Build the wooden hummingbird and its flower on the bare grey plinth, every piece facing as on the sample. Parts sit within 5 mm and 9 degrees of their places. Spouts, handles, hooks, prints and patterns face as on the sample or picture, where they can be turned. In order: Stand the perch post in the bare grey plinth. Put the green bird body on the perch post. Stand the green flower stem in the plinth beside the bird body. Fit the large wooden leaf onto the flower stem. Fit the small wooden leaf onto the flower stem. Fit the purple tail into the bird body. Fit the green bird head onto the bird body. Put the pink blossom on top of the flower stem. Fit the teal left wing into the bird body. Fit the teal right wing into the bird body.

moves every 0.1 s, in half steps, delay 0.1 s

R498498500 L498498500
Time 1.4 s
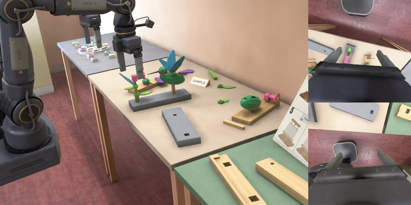C522 R473586526500600500554500416110e405516489 L428578613500600500446500584110e350517615

R498494500 L498494500
R498484500e502484500 L498484500e500484500
R496468501e500466500 L498468500e500466500
R496454499e500456500 L496454499e500456500
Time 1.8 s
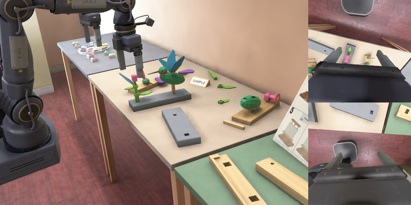C522 R473582526500600500554500416110e405512489 L428574613500600500446500584110e350513615

R498444500e500456500 L496444501e500456500
R498446500e500458502 L498446501e500458500
R498452501e500458502 L498454500e502458500
R498458501e502458500 L498460500e502458500
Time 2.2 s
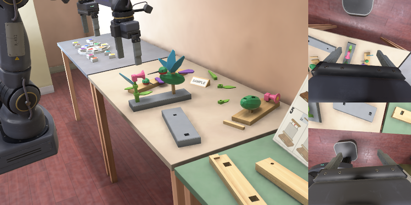C522 R473572526500600500554500416110e405503489 L428563613500600500446500584110e350504614

R498458500e502458500 L498458500e502458500
R498456500e500458500 L498456500e500458500
R498456500e500458502 L496456499e500458500
R498460500e500458502 L496460501e500458500
